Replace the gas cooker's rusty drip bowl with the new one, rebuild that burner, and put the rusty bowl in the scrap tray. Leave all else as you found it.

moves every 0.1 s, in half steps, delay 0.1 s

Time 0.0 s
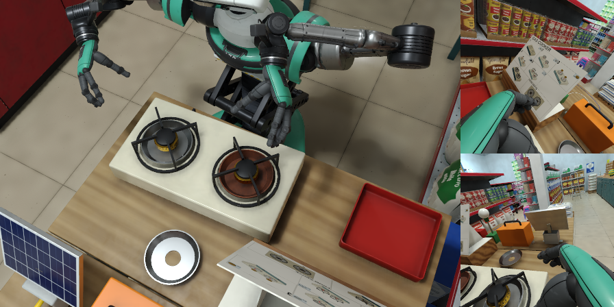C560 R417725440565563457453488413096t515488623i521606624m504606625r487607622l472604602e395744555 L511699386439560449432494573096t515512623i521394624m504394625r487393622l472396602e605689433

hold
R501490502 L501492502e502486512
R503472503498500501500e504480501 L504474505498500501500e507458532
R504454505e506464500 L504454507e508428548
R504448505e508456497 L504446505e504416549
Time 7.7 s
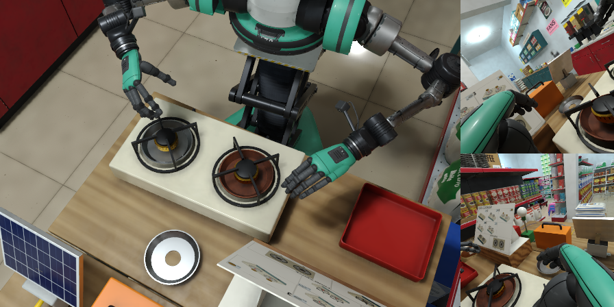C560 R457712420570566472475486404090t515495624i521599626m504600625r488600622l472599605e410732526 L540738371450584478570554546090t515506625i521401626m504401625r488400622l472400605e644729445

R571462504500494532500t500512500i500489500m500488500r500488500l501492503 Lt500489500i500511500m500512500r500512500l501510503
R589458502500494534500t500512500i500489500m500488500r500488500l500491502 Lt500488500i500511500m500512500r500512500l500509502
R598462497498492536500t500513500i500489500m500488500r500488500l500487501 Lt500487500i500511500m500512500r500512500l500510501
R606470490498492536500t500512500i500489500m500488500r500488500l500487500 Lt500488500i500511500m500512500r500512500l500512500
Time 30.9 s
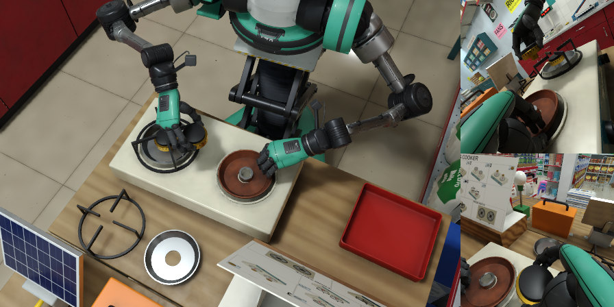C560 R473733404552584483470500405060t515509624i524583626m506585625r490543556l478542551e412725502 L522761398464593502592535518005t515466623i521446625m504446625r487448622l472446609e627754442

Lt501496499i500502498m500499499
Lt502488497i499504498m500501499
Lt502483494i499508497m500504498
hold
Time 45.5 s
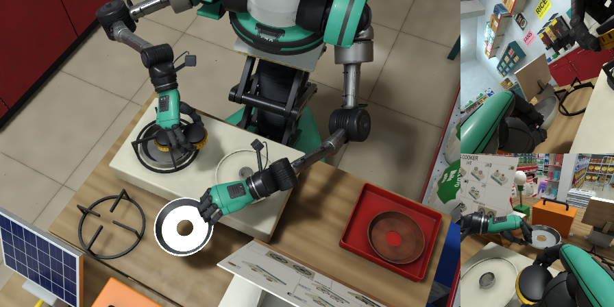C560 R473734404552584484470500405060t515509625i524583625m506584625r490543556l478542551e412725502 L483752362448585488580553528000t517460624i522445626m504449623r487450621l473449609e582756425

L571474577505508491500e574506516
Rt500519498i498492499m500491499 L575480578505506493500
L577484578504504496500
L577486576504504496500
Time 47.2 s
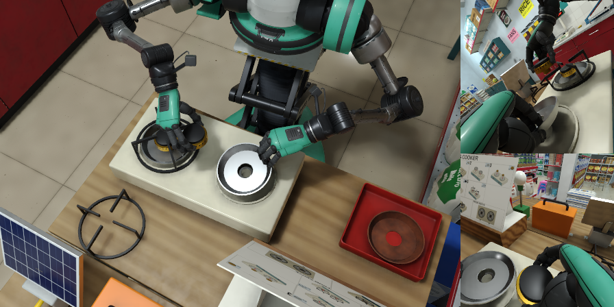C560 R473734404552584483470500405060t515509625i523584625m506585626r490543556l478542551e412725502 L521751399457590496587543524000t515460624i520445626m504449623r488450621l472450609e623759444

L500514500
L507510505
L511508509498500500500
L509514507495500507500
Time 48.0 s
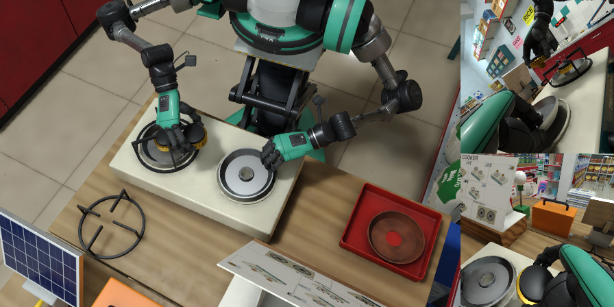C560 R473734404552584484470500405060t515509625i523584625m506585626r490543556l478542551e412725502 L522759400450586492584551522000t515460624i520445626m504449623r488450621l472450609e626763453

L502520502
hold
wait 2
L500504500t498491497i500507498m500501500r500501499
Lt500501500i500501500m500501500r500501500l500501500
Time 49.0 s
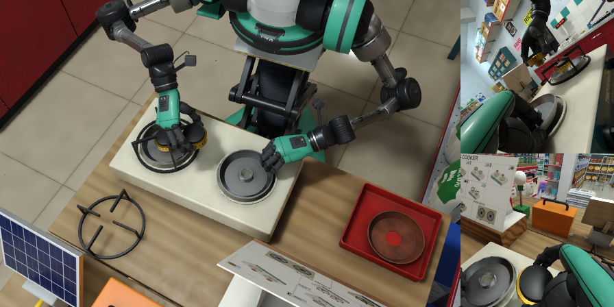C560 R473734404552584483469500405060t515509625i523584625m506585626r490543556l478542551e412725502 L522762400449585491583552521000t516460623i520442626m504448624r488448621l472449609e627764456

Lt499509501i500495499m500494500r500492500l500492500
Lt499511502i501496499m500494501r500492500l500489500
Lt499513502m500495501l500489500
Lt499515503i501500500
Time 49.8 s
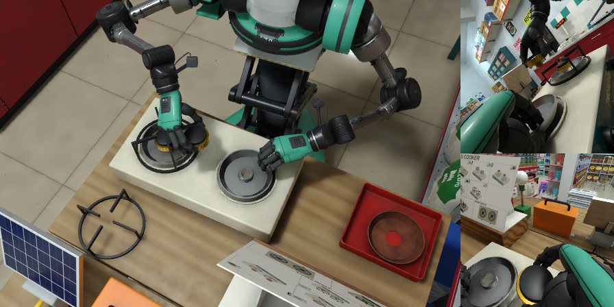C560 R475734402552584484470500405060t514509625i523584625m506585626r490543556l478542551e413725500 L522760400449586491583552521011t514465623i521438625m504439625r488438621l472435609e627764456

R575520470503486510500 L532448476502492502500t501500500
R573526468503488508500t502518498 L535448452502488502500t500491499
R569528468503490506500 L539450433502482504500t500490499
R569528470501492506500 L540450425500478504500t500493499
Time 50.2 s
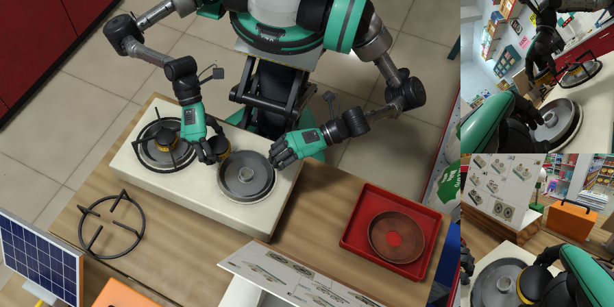C560 R490738396548587491479501402060t515509625i523584625m506585626r490543556l478542551e420726486 L530750395449585489581552526021t515475625i521439625m504439626r488438621l472436609e629761453

R567530472 L538454423500476504500
R562534477500496502500 L532460424500474504500
R544536483 L523470435500478504500
R521534492 L515478452500484502500
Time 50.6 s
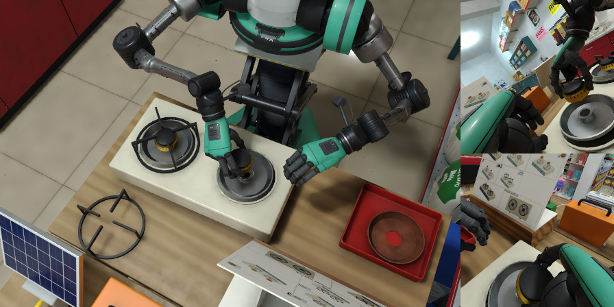C560 R504745390545589494483502401060t515509625i523584625m506585626r490543556l478542551e429728476 L537741378449584481574554540015t515468624i521439625m504439626r488438621l472436609e628757447

R504524500 L509486473500490502500
R498510502 L505494489
hold
hold
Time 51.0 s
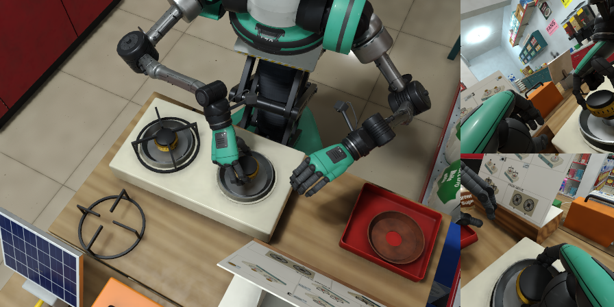C560 R506751389545589494484502401060t515509625i523584625m506585626r490543556l478542551e430730475 L540738371450583478570555546015t515468624i521439625m504439626r488438621l472436609e628755444

hold
R500502502
R498504502 L498498502
R498508500
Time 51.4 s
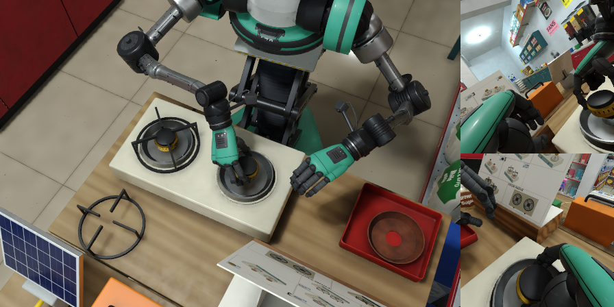C560 R506751389545589494484502401060t515509625i523584625m506585626r490543556l478542551e430731475 L540738371450583477570555546015t515468624i521439625m504439626r488438621l472436609e628755444

R500510500
R500514502
R500518502
R500516500
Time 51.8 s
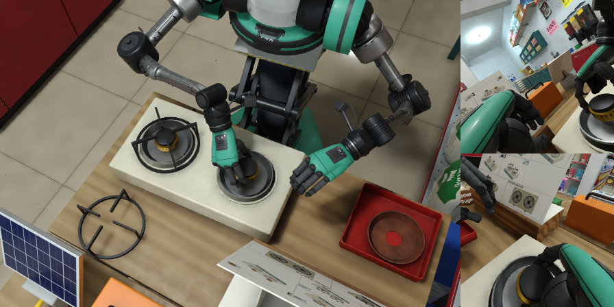C560 R506754389545589494484502401060t515509625i523584625m506585626r490543556l478542551e430732476 L539738371449583477570555546015t515468624i521439625m504439626r488438621l472436609e628755444

R500512500
hold
hold
hold
Rt500509499i500496500m500495499
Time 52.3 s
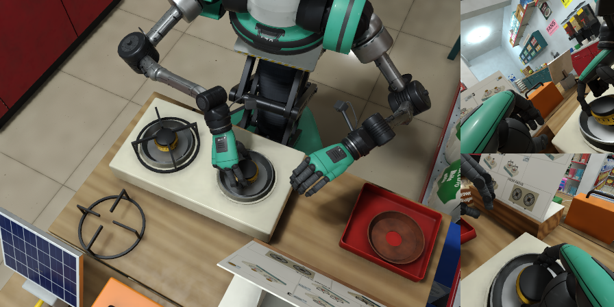C560 R506756389545589494484501401060t515509625i523584625m506585626r490543556l478542551e430733476 L539738371450583477570555546015t515468624i521439625m504439626r488438621l472436609e628755444

Rt499500500i500499500m500499500
Rt500499500i500501500m500501500
Rt500499500i500502500m500502500
Rt500499500i499502500m500502500
Rt500498500i499503500m500503500
R500500500t500494500i500507500m500506500r500499504l500499503
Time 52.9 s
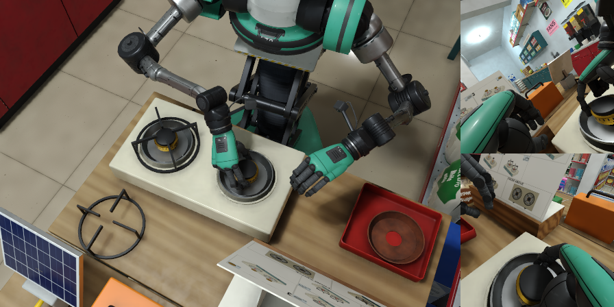C560 R506756389545589494484502401066t515506624i523586625m506587625r490543556l478542551e430733476 L539738371450583477570555546015t515468624i521439625m504439626r488438621l472436609e628755444

Rm500505500
Rr500498507l501498506
Rt500499500i500501500
R500488502r500501503l500500503
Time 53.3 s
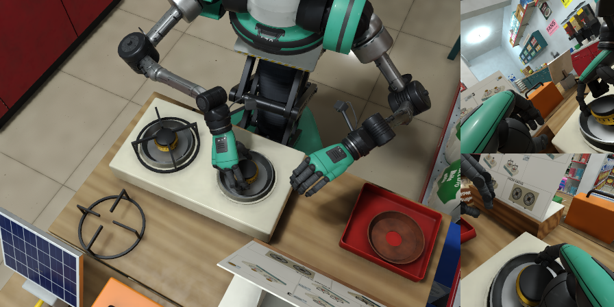C560 R506757389545589494484502401077t515501624i523593625m506593626r490541562l478540556e430733476 L539738371450583477570555546015t515468624i521439625m504439626r488438621l472436609e628755444

R500466500r500500502l500500502
R488450497r500500502
R469444493500500502500r500499502e492480501
R455452491l501500501
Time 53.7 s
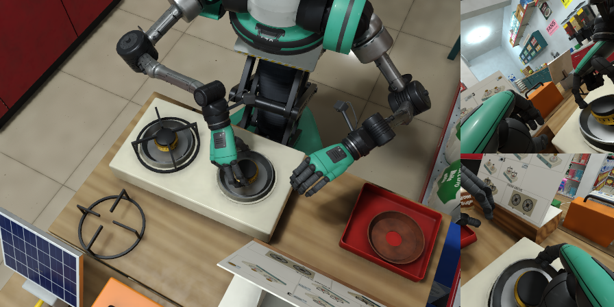C560 R505751389545589494484501401077t515501624i523593625m506593625r490541564l478539558e430730475 L539738371449583477570555546015t515468624i521439625m504439626r488438621l472436609e628755444

R455466491r500499501 L500500500
R467480492
hold
R498498498
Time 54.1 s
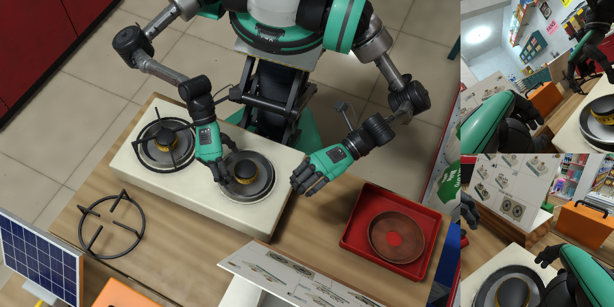C560 R496743387545589494484501401077t515501624i523593625m506593625r490540566l479539559e427727477 L539738371450583477570555546015t515468624i521439625m504439626r488438621l472436609e628755444

R500500500
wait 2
Rt500497500i500504501m500502500r500499505l500499501
Rt500492500i499509500m499507500r500501525l501497513
Rt500489499i498510499m499511500r497527550l499509538
Rt500490499i498508499m498511500r497561548l495542546
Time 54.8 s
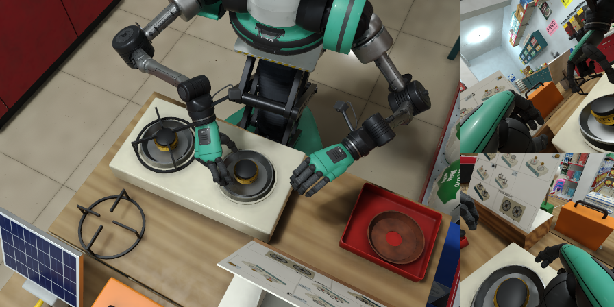C560 R496743387545589494484501401084t515497624i523598626m506595626r490538575l479537563e427727477 L540738371450583477570555546015t515468624i521439625m504439626r488438621l472436609e628755444

Rr497559528l491561529
Rr501540505l492553505
Rt500499500r501516498l499524495
Rl501508496
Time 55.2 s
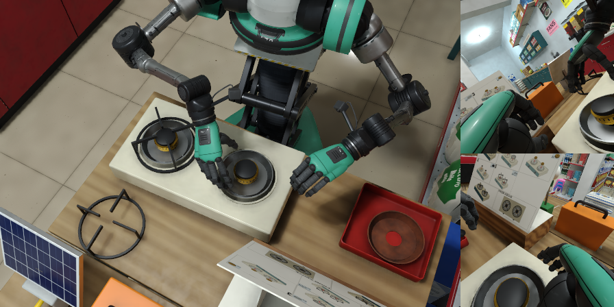C560 R496743387545589494484501401096t515488623i521606624m504606626r487600623l471594607e427727477 L540738371450583477570555546015t515468624i521439625m504439626r488438621l472436609e628755444

Rl501505497
Rl500503499
hold
R489498495500502504500t500505501i500490501m500495499r500495500l500497502
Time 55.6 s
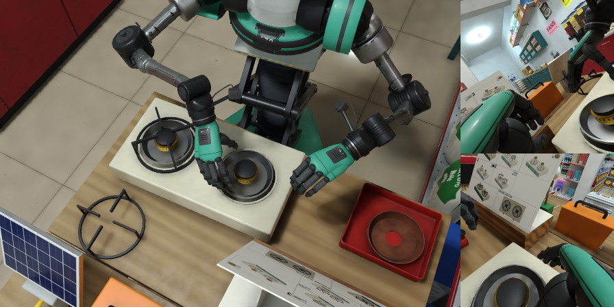C560 R496743387545589494484501401096t515488623i521606624m504606626r488606622l472604603e427727477 L540738371450583477570555546015t515468624i521439625m504439626r488438621l472436609e628755444

R472498485501504510500t500511501i500485501m500489499r500489500l500493504
R449500471502506516500t500512501i500486501m500488500r500488500l500492504
R427502460502510522500t500513500i500488500m500487500r500489500l501491504
R413504455503512528500t500513500i500488500m500487500r500488500l501490503
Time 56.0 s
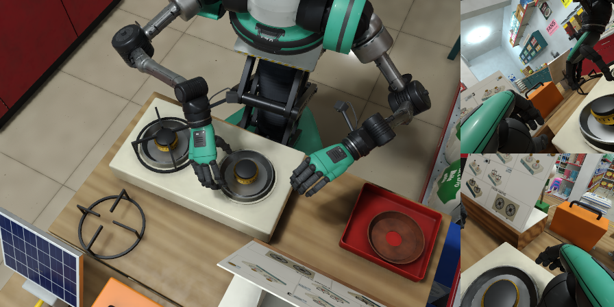C560 R491743384539592494481501402081t515498624i521591625m504596625r488596622l472597606e427725476 L540738371450583477570555546015t515468624i521439625m504439626r488438621l472436609e628755444

R409506456504514532500t500513500i500489500m500488500r500488500l500489502
R407508460504514534500t500513500i500488500m500488500r500488500l500489501
R406510464504514534500t500511500i500488500m500488500r500488500l500489500
R404514466504514534500t500510500i500488500m500488500r500488500l500489500
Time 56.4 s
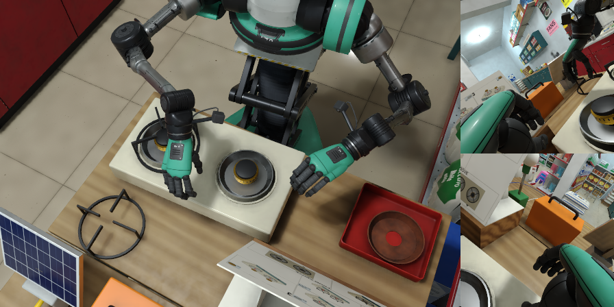C560 R471745375518598494472499404051t515513624i521577626m504581625r488581622l472583609e429720473 L540738371450583477570555546015t515468624i521439625m504439626r488438621l472436609e628755444

R402516469504516534500t500509500i500494500m500489500r500488500l500489500
R402518473504514534500t500508500i500496500m500495500r500495500l500496500
R403518476502514534500t500503500m500496500r500496500l500496500
R401522481502514534500t500503500i500499500
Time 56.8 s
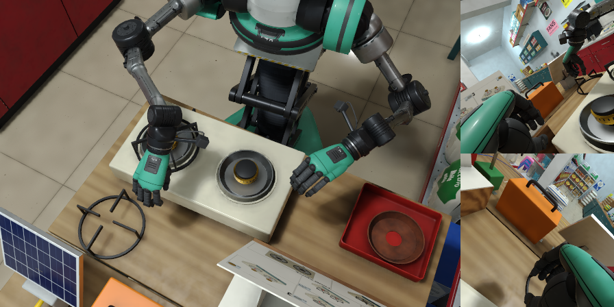C560 R449748368494600497463495407027t515525624i521566626m504567625r488568622l472570610e431716471 L540738371450583477570555546015t515468624i521439625m504439626r488438621l472436609e628755444

R400524485504512532500t500503499i500497499
R400526489503510528500t500502500i500500499
R401526493501510526500i500501500
R403528497501510524500
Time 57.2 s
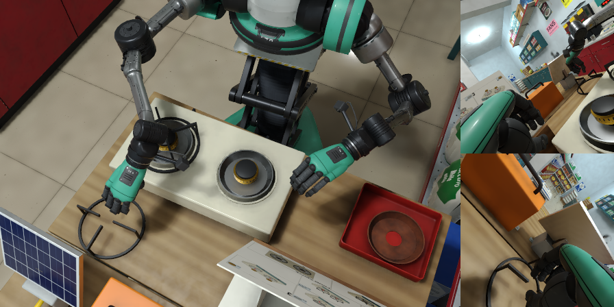C560 R427753365472596502457489411021t515528624i521564625m504565625r488566622l472569609e432715469 L540738371450583477570555546015t515468624i521439625m504439626r488438621l472436609e628755444

R406530502502508520500
R420528505502506514500
R440522507499504508500
R464512504499502506500
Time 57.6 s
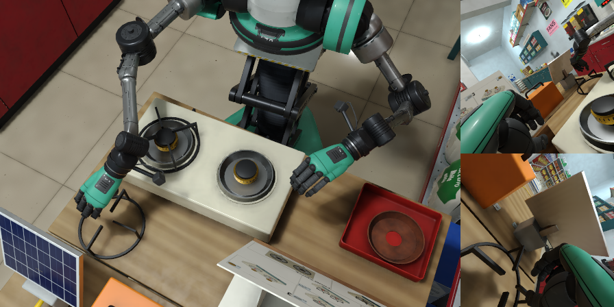C560 R407758366459591506453484413022t515528624i521566625m504565625r488566622l472568609e433717469 L540738371450583477570555546015t515468624i521439625m504439626r488438621l472436609e628755444

R484504504
hold
hold
hold
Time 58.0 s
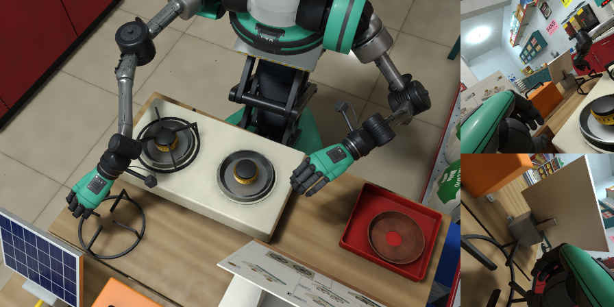C560 R402760366456590506453482414022t515528624i521566625m504565625r488566622l472568609e432717470 L540738371450583477570555546015t515468624i521439625m504439626r488438621l472436609e628755444

hold
R500500500
R502500498
hold
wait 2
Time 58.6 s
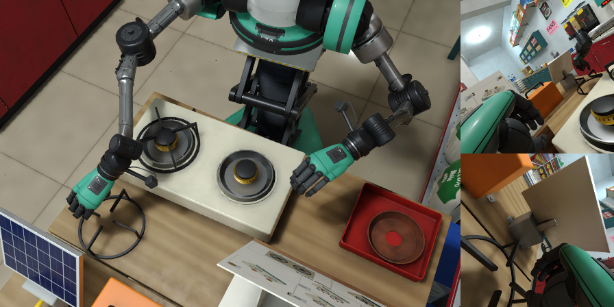C560 R402760366456590506453482414022t515528624i521566625m504565625r488566622l472568609e432717470 L540738371450583477570555546015t515468624i521439625m504439626r488438621l472436609e628755444

R502514502
R502528502
R502536502
R500532500
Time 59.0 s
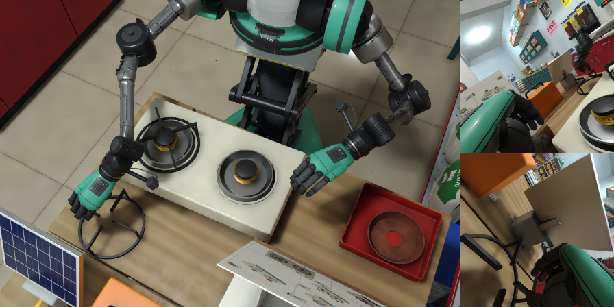C560 R403763366457590506453483414022t515528624i521566625m504565625r488566622l472568609e433719470 L540738371450583477570555546015t515468624i521439625m504439626r488438621l472436609e628755444

R500528500
R500522500
R500512502
hold
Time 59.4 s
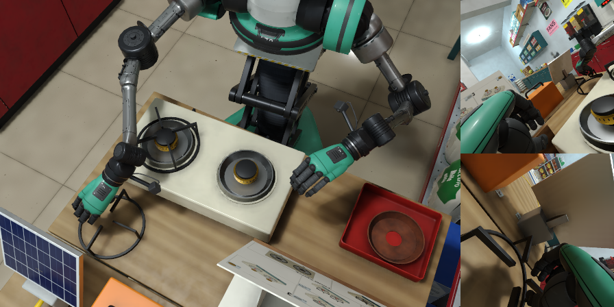C560 R403769366456590506453482414022t515528624i521566625m504565625r488566622l472568609e433721469 L540738371450583477570555546015t515468624i521439625m504439626r488438621l472436609e628755444

hold
hold
Rt500505500i500495500m500495500r500495500l500494500
hold
Rt500505500i500495500m500495500r500494500l500494500
